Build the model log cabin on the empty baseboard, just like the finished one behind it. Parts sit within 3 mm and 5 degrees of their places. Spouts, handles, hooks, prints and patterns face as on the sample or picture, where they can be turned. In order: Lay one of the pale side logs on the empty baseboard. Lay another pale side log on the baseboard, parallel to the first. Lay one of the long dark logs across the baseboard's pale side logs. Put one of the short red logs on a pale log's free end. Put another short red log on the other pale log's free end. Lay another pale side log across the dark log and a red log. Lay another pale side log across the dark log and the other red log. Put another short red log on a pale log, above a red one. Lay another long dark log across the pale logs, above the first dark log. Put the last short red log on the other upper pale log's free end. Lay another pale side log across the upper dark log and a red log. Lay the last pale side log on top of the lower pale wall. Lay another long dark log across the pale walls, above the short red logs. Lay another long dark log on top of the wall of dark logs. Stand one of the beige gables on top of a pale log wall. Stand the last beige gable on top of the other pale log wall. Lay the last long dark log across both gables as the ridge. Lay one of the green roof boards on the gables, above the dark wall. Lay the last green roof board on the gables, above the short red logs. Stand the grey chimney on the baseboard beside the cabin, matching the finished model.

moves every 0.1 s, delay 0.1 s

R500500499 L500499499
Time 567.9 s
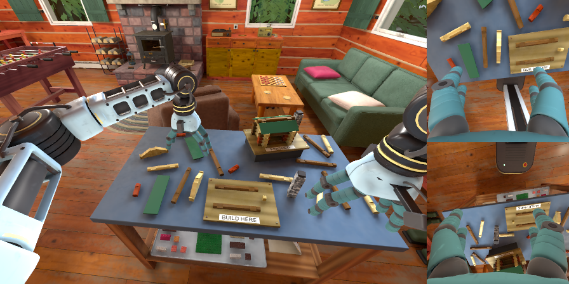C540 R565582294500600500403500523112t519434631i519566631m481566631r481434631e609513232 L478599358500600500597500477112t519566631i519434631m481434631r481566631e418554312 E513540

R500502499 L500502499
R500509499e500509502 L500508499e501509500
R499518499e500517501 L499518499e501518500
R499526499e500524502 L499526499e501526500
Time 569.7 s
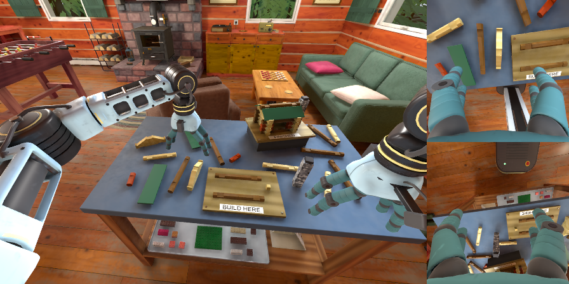C540 R566582294500600500403500523112t519434631i519566631m481566631r481434631e609513231 L479599358500600500597500477112t519566631i519434631m481434631r481566631e419554312 E513540

R520490506504507501500
R533485509506511502500e509507481
R545482509508515503500e511511473
R557480508510518505500e514516467
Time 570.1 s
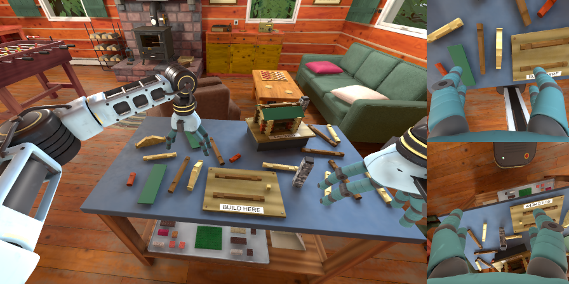C540 R576577297497600507406495535112t519434631i519566631m481566631r481434631e612516225 L479599358500600500597500477112t519566631i519434631m481434631r481566631e419554312 E513540

R566480505511520506500e517525464
R573484501511522508500e518533464
R575492496510522511500e518541467
R572503494509521513500e518549473
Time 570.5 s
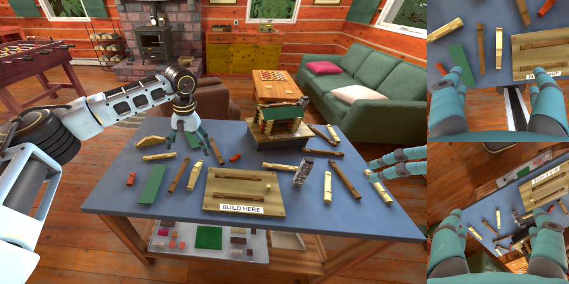C540 R601571299490597521420479556112t519434631i519566631m481566631r481434631e619528212 L479599358500600500597500477112t519566631i519434631m481434631r481566631e418554312 E513540

R565517495507518515500e518557483
R552531499504514516500e516560496
R536541508501509516500e514560511
R517547519499504515500e511559526
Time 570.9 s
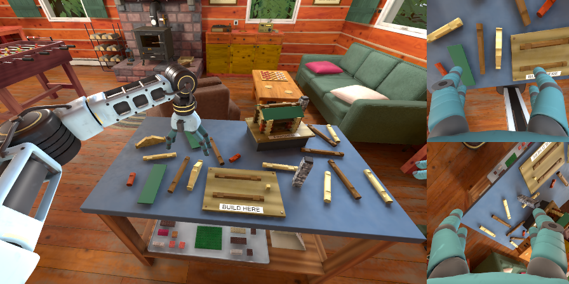C540 R621580299474592531438460567112t519434631i519566631m481566631r481434631e624549209 L478599358500600500597500477112t519566631i519434631m481434631r481566631e418555312 E513540

R498549529496498512500e507560543
R482546538494492508500e502544553
R470537546493488503500e497527562
R463525548493485497500e492513565
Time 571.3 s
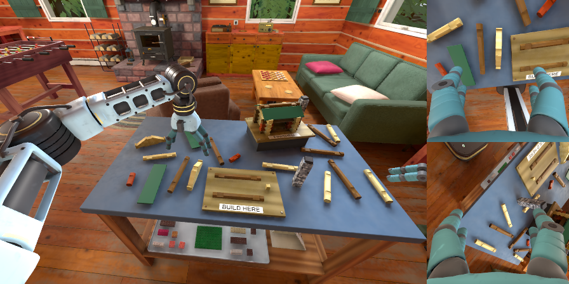C540 R617597311461589523439456566112t519434631i519566631m481566631r481434631e626566225 L478599358500600500597500477112t519566631i519434631m481434631r481566631e418554312 E513540

R461515547493484492500e487502568
R463505543493484487500e483491565
R469496538494485483500e481481558
R476489533495487480500e480474549
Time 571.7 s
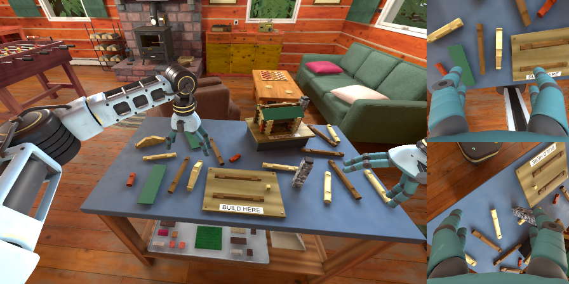C540 R605601327469595507422471556112t519434631i519566631m481566631r481434631e621565247 L478599358500600500597500477112t519566631i519434631m481434631r481566631e418555312 E513540

R483484527496490480500e479472542 Le502503501
R489481522498492481500e480473533
R494481516499494483500e483475525 Le501499500
R497484512499496487500e485479518
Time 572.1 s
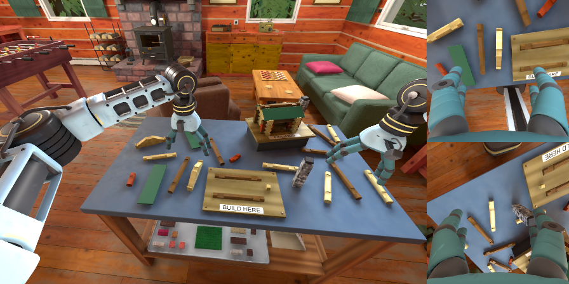C540 R601595335492600500412492547112t519434631i519566631m481566631r481434631e614554260 L479599358500600500597500477112t519566631i519434631m481434631r481566631e418555312 E513540

R499487507500498491500e490487512
R500493503500499495500e494493506
Re497498504
hold
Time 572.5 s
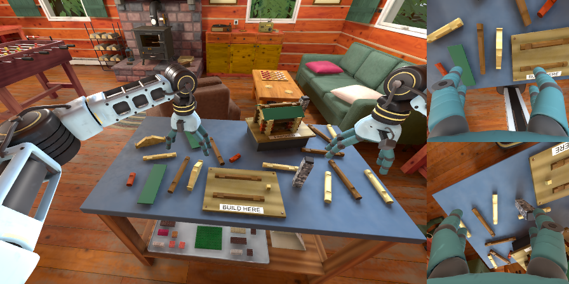C540 R601592338500600500411500545112t519434631i519566631m481566631r481434631e612551263 L479599358500600500597500477112t519566631i519434631m481434631r481566631e418554312 E513540

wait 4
R499499498
hold
R499498498
R499499498
hold
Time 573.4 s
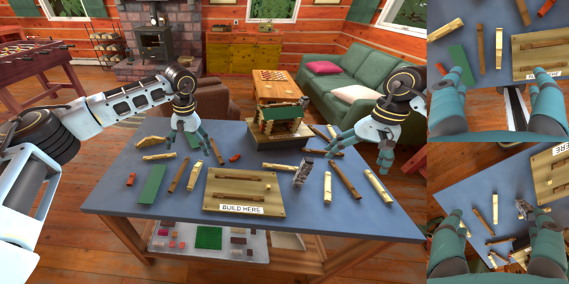C540 R601592337500600500411500545112t519434631i519566631m481566631r481434631e612551262 L478599358500600500597500477112t519566631i519434631m481434631r481566631e418554312 E513540

hold
Rt500501500i500499500m500499500r500501500
R500502500t500512500i500488500m500488500r500512500
R501506501
R502511502t500511500i500489500m500489500r500511500
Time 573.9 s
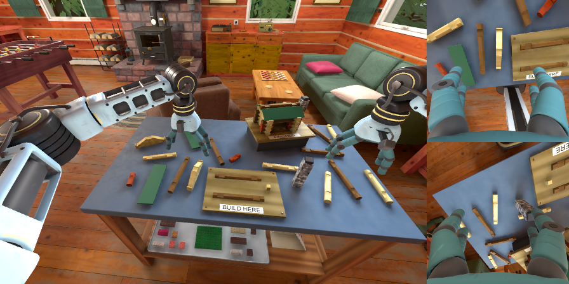C540 R601593338500600500411500545098t519443632i519558632m481558632r481442632e612551263 L479599358500600500597500477112t519566631i519434631m481434631r481566631e418554312 E513540

R503514503t500511499i500490499m500490499r500510499
R504517504t500511500i500489500m500489500r500511500
R504519505t500511500i500489500m500489500r500511500
R505520505t500512500i500489500m500489500r500511500
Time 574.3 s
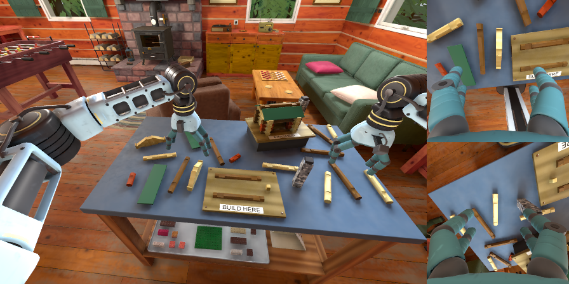C540 R603599339500600499411500545073t519456631i519546631m481546631r481454631e611554264 L479599358500600500597500477112t519566631i519434631m481434631r481566631e418554312 E513540

R504520505t500512500i500489500m500489500r500511500
R504520505t500512500i500489500m500489500r500511500
R504519505t500512500i500489500m500489500r500511500
R505520505t500505500i500488500m500488500r500512500
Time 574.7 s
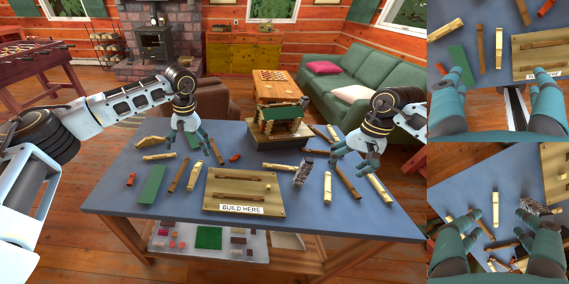C540 R604607342500600500411500545047t519471631i519534631m481534631r481466631e610556265 L478599358500600500597500477112t519566631i519434631m481434631r481566631e418554312 E513540

R505520505t500505500i500495500m500495500r500505500
R505520505t500503500i500494500m500494500r500506500
R504520505t500504499i500494499m500494499r500506499
R504520504t500511497i500482495m500482495r500518495
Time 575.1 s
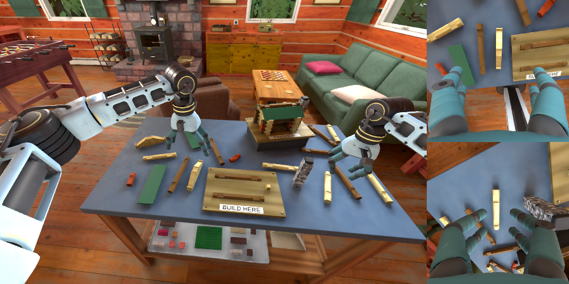C540 R606614344500600500411500545034t519476631i519526631m481526631r481474631e608559267 L478599358500600500597500477112t519566631i519434631m481434631r481566631e418554312 E513540

R504520504t500504499i500494498m500494498r500506498
R504520505t500498501i500502501m500502501r500498501
R504519505i500507502m500507502r500493502
R504520505
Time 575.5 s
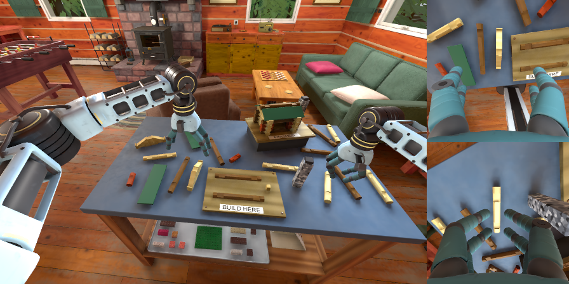C540 R608622346500600500411500545027t519478631i519521631m481521631r481479631e606562269 L478599358500600500597500477112t519566631i519434631m481434631r481566631e418554312 E513540

R504520504
R504519504
R503517503
R502513501
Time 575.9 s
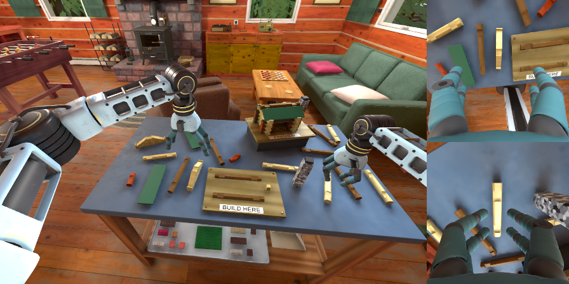C540 R610629348500600500411500545030t519477631i519523631m481523631r481477631e603565272 L478599358500600500597500477112t519566631i519434631m481434631r481566631e418554312 E513540

R500510500
R500505499
hold
hold
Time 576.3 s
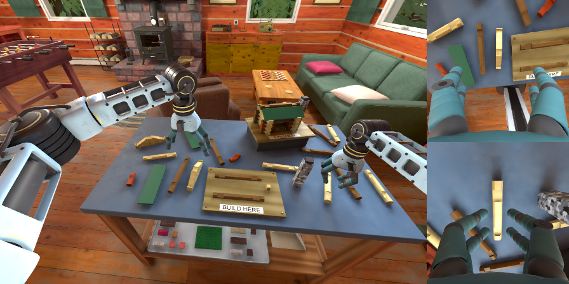C540 R610632348500600500411500545030t519476631i519523631m481523631r481477631e602567272 L478599358500600500597500477112t519566631i519434631m481434631r481566631e418554312 E513540

hold
R499509497
R499518497501501500500
R499523497
R499522498
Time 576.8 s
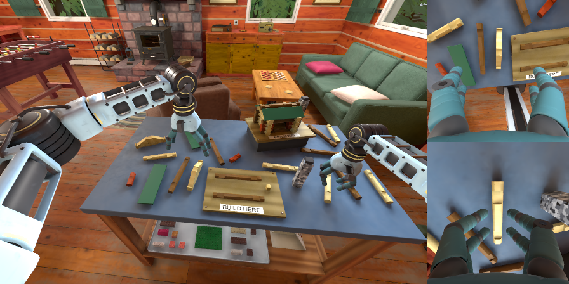C540 R610637348500600500411500546030t519476631i519523631m481523631r481477631e602569272 L478599358500600500597500477112t519566631i519434631m481434631r481566631e418554312 E513540

R499517498
R499513498
hold
hold
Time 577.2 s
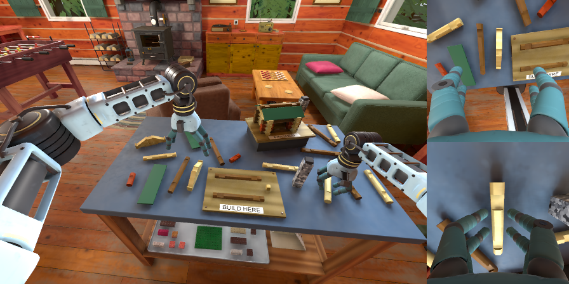C540 R610642348500600500411500546030t519476631i519523631m481523631r481477631e601571273 L479599358500600500597500477112t519566631i519434631m481434631r481566631e418554311 E513540

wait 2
R499500499t500505500i500495500m500495500r500505500
R499501499
Rt500506500
Rt500506500i500495500m500495500r500505500
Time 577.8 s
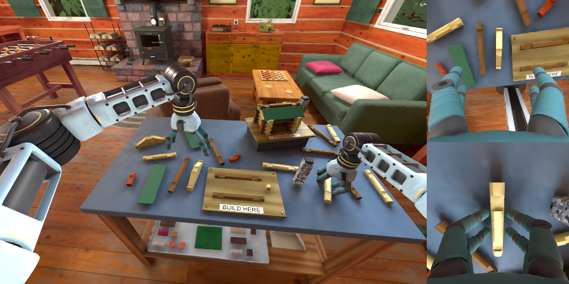C540 R610643348500600501411500546023t519481631i519519631m481519631r481481631e600572273 L478599358500600500597500477112t519566631i519434631m481434631r481566631e418554312 E513540

R500499498t500506500i500495500m500495500r500505500
Rt500500499i500501500m500498500
R500498498t500504498i500494498m500495498r500505498
R499497498t500508496i500487495m500488495r500511495
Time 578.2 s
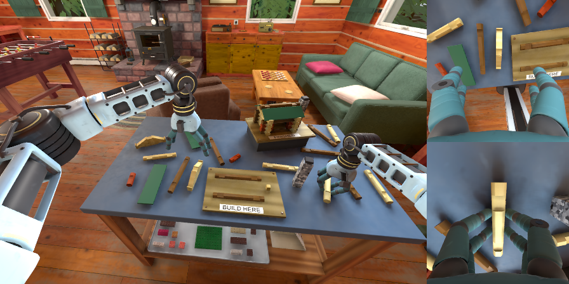C540 R610643348500600501411500546019t519483631i519519631m481518631r481483631e600572273 L479599358500600500597500477112t519566631i519434631m481434631r481566631e418554312 E513540

R498495499t500512496i500482493m500483493r500515493
R496494498t500511496r500515494
R488497489500499500500
R478499478500497500500
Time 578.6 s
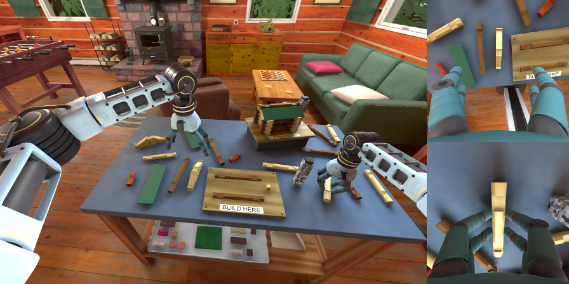C540 R608641347500600501411500546016t519485630i519517631m481517631r481484630e602571271 L479599358500600500597500477112t519566631i519434631m481434631r481566631e418554311 E513540

R469494466500496500500t500509497
R463487458500495500500
R459480456499494500500
R455478459499493500500
